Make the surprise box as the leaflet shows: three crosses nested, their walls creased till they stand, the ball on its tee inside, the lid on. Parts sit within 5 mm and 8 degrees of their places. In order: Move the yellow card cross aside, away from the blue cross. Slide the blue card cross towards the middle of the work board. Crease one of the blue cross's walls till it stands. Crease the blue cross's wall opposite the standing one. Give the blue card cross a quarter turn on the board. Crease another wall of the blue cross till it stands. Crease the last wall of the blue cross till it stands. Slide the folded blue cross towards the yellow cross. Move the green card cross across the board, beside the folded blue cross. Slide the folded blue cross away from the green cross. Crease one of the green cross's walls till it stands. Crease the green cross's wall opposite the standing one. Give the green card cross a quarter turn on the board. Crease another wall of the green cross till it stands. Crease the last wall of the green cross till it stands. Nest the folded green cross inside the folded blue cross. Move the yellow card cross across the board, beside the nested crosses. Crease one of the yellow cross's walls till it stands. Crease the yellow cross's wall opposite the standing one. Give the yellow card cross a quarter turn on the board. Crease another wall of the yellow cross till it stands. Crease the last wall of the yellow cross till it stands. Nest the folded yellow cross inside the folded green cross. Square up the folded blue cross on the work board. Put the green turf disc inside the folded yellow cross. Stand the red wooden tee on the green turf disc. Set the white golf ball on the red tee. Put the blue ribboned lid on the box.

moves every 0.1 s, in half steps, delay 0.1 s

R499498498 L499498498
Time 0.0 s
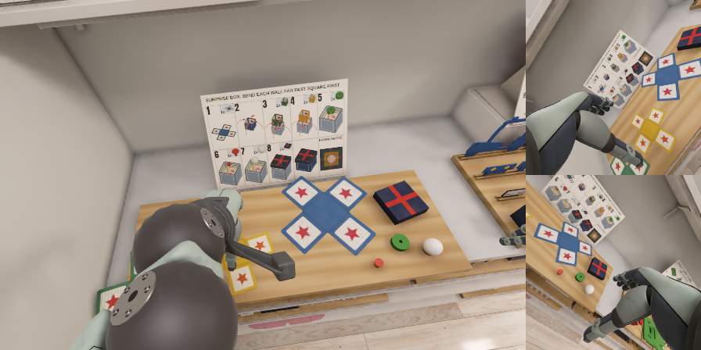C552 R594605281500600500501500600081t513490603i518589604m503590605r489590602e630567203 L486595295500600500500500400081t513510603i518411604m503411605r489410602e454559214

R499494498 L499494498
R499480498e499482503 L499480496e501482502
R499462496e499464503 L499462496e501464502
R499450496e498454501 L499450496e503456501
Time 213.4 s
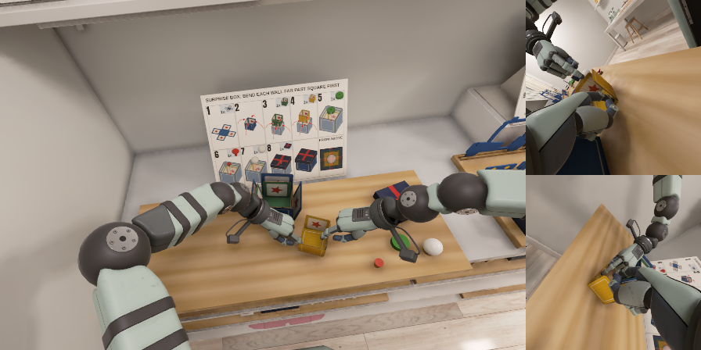C552 R545656318499600500403499525000t528565580i524592602m504534554r492532549e631580294 L507674326511599498403511520000t528434579i524409602m504467553r492468549e446592285

R511508494 L499500498501498502500
R509500495 L498492501501490502500
L492482502501482502500i500501501
L480480498500474500500
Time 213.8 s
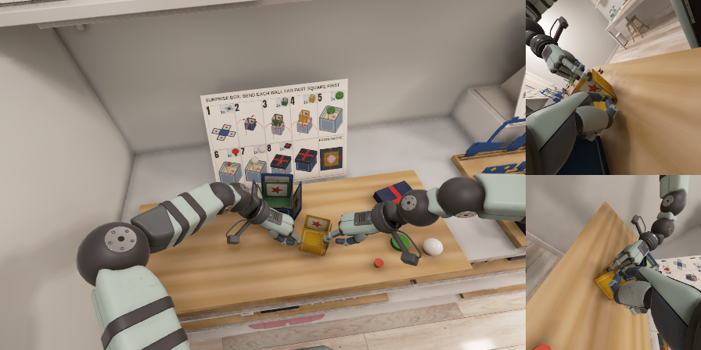C552 R547659317500600500403500524000t528565580i524593602m504534554r492532549e632582294 L507673327510599498402511515000t528434579i524409603m504467553r492468549e444591283

L468482493500468500500i500500499
L468474493502474506500i501498499
L476460497502486512500
L493444498499496515500i500499499
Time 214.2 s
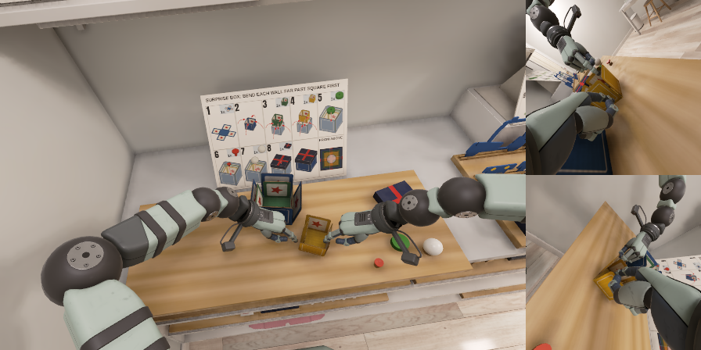C552 R547659317500600500403500524000t528565580i524592602m504534554r492532549e632582294 L501669326509600500400509497000t528434579i524409603m504467553r492468549e437589278

L508432499498502513500e516458499
Re501508504 L516440499501508508500
L520462496501510502500
L534484493500510500500
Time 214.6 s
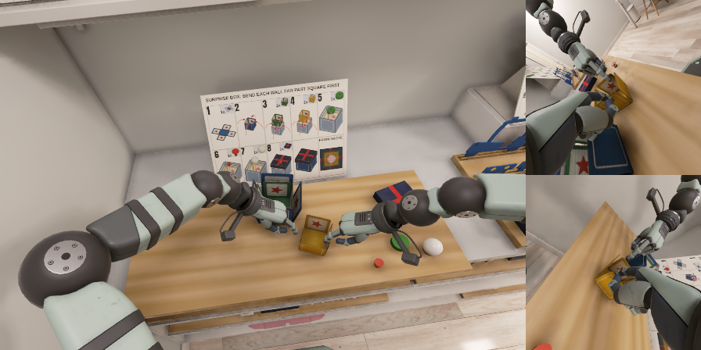C552 R547659317500600500403500524000t528565580i524592602m504534554r492532549e633583294 L502655326500600500400500498000t528434579i524408602m504467553r492468549e440579276

L546504491500508500500
L533524491
L509534495500502500500
L482522502
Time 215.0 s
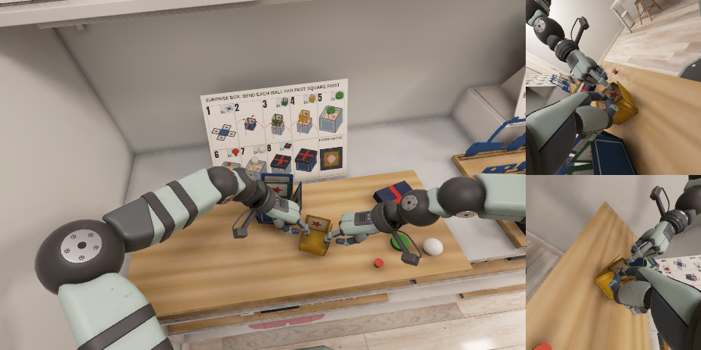C552 R547659317500600500403500524000t528565580i524593602m504534554r492532549e633583294 L509658325500600500400500503000t528434579i524408602m504467553r492468549e444581280

R499494496 L468502506
R499476496 L478474503
R499460498 L494458500
R499470498 L501468497
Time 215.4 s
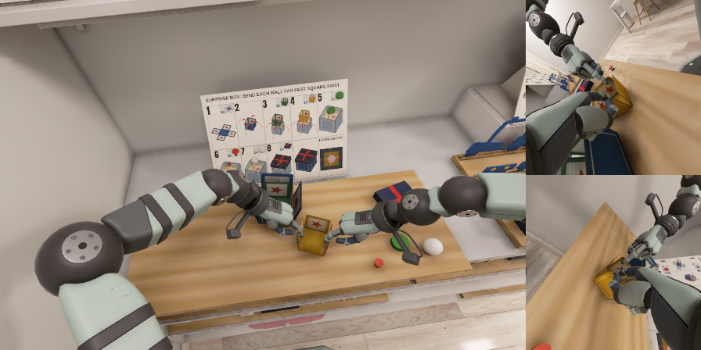C552 R547657317500600500403500524000t528565580i524592602m504534554r492532549e633582293 L505658326500600500400500503000t528434579i524408602m504467553r492468549e442580278

R499488498
hold
hold
hold
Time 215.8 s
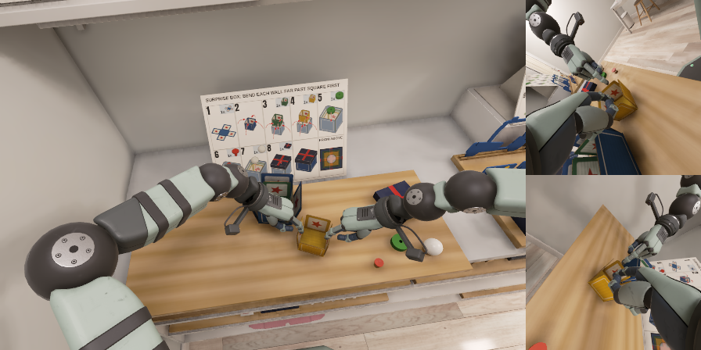C552 R547653317500600500403500524000t528565580i524592602m504534554r492532549e633579293 L505654326500600500400500503000t528434579i524408602m504467553r492468549e442578278

hold
hold
R499498496 L499498496
hold
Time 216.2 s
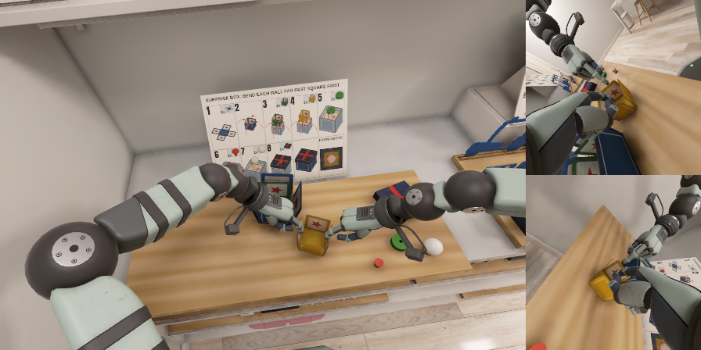C552 R547653317500600500403500524000t528565580i524592602m504534554r492532549e633579293 L505654326500600500400500503000t528434579i524408602m504467553r492468549e442578277

L499498498
L501498497
hold
Rt500499501
Rt499487513i499499501m500499510
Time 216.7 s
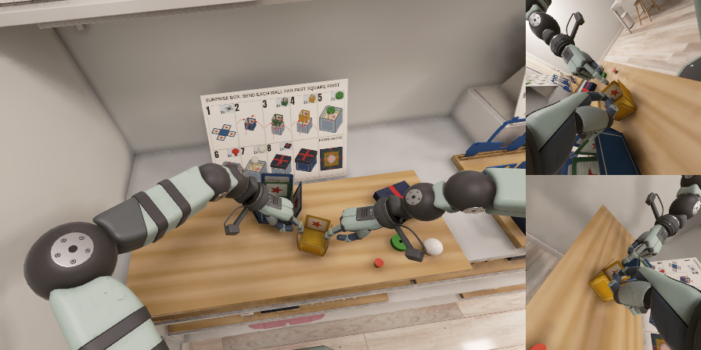C552 R547653317500600500403500524000t528565580i524592602m504534554r492532549e633579293 L505653326500600500400500503000t528434579i524408602m504467553r492468549e442578277

Rt494460526i497498502m500509534r500500502
Rt488437524i496497502m501535548r500501504
Rt488442514m501554541r500501505
Rt489456500m501549520r500502505
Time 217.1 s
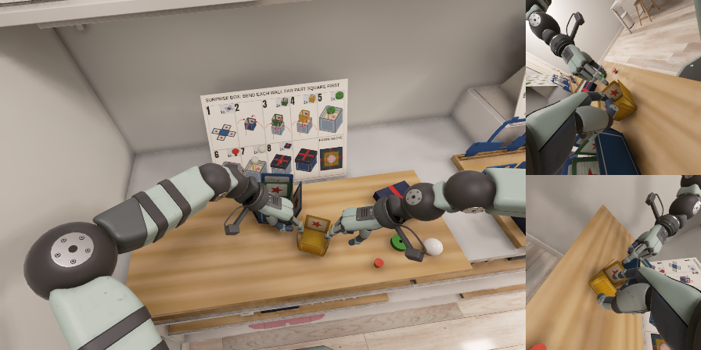C552 R547653317500600500403500524034t521523606i521591604m504549595r492532552e633579293 L505653326500600500400500503000t528434579i524408602m504467553r492468549e442578277

Rt494477496m501527503r500501503
Rt497488497m500511499
hold
hold
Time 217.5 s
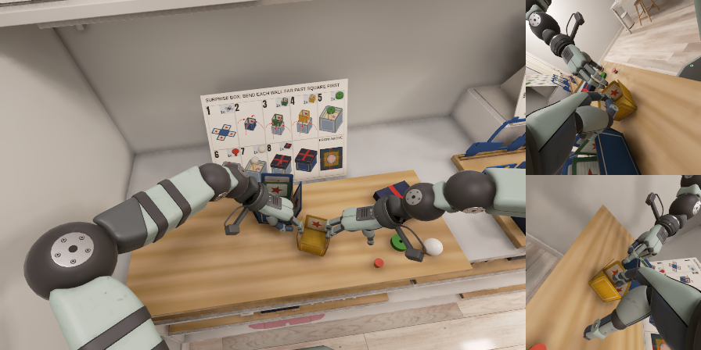C552 R547653317500600500403500524081t513490603i520589604m505588605r492534556e633579293 L505653326500600500400500503000t528434579i524408602m504467553r492468549e442578277

hold
R498496501501500502500i500498501m500499500 L494496496500498500500
R481484506503504510500t500504501i500492501m500496500 L464480486500484500500e467500471
R464474512505506515500t500507501i500488501m500492500 L433462474500470500500e440494438
R454488515506508517500t500510501i500487500m500490500 L416454466500464500500e432494421
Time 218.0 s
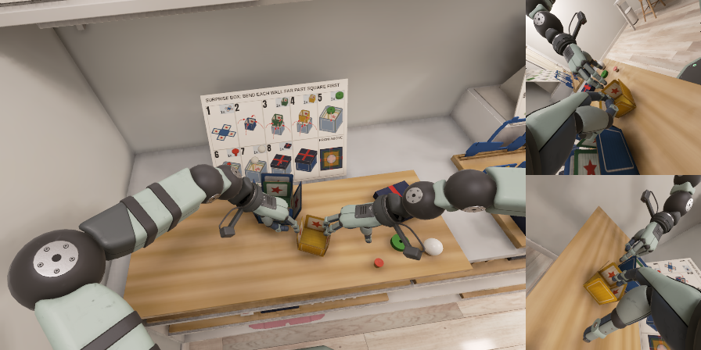C552 R543650319494600502404494526079t513492604i520582605m505585605r492534556e632580293 L498650323500600500400500492000t528434579i524408602m504467553r492468549e435577270

R454508515505506515500t500511500i500489500m500489500 L414454467500464500500
R473512509502504508500t500511500i500490500m500489500 L416456468500464500500
R493504504t500511500i500489500m500488500 L424460472499466503500
R502500499501500502500t500512500i500489500m500488500 L456474481499478503500
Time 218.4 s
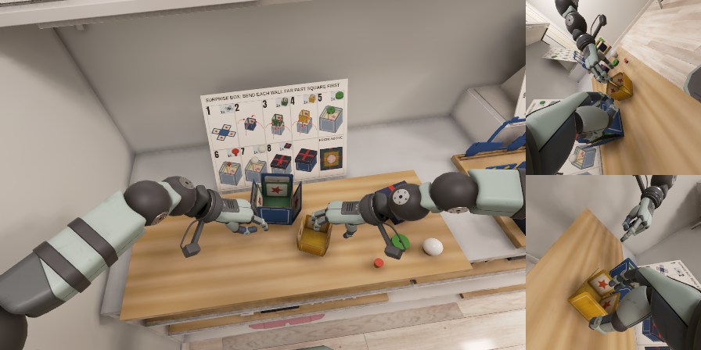C552 R536652322488599504405487529056t513504604i520570605m505574605r492534556e630582296 L481641317501600500405501468000t528434579i524408602m504467553r492468549e425577256

Rt500512500i500493500m500488500 L487490492
R504500499t500511500i500495500m500495500
Rt500503500i500496500m500495500
Rt500503500m500497500
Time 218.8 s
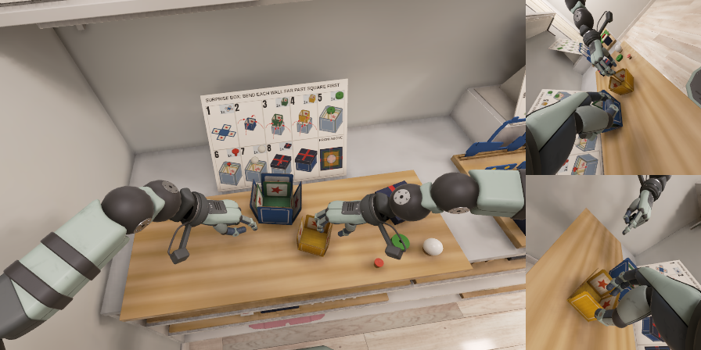C552 R536652322487599504405486529032t513517604i520561605m505562605r492534556e630583296 L478639316500600500407500462000t528434579i524408602m504467553r492468549e422577250

Ri500499500m500498500
Rt501515497i499494499m500494498r500500498
R501510497t500502500i500497500m500498500r499500500
R499532496t499503500i500496500m500496500r499500500
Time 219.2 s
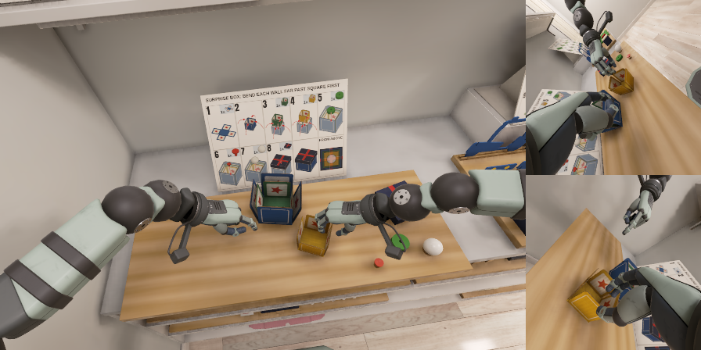C552 R536652321487599504405486529018t514525603i519556605m505557604r492534555e630583296 L478639316500600500407500462000t528434579i524408602m504467553r492468549e422577250

R499540496t499500501i500497500m500497501r500500501
R501530497i500496500
R502516499t500503500i500496500m500496500 L501498497
Rt500504500i500496500m500496500
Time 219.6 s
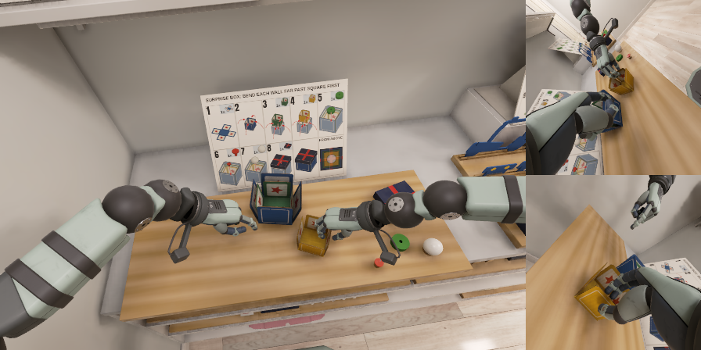C552 R536659321487599504405486529016t513524604i520553605m505554605r492534555e629586298 L478639316500600500407500462000t528434579i524408602m504467553r492468549e422577250

R501500497t500504500i500496500m500495500
Ri500496500m500496500
Rt500504500i500496500m500495500
Rt500504500i500496500m500495500
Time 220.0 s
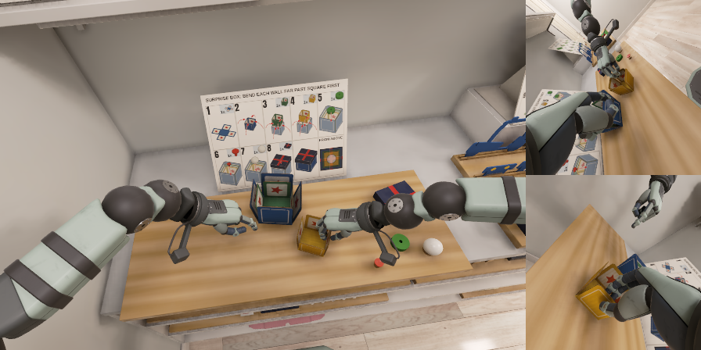C552 R536659321487599504405486529008t513528604i520548605m505549605r492534555e629587298 L478639316500600500407500462000t528434579i524408602m504467553r492468549e422577250

Rt500504500i500495500m500495500
Rt500504500i500495500m500495500
Rt500504500
Rt500506498i499497499m500497499
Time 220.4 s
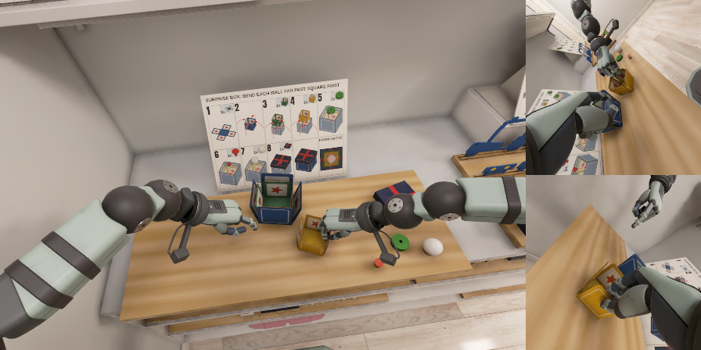C552 R536659321487599504405486529000t513532605i520543606m505543606r492534555e629587298 L478639316500600500407500462000t528434579i524408602m504467553r492468549e422577250

Rt502520491i497491496m499492495r500500498
Rt504532482i496485492m499486490
Rt505533479i496483490m499484489r500500497
R502500499i496482490
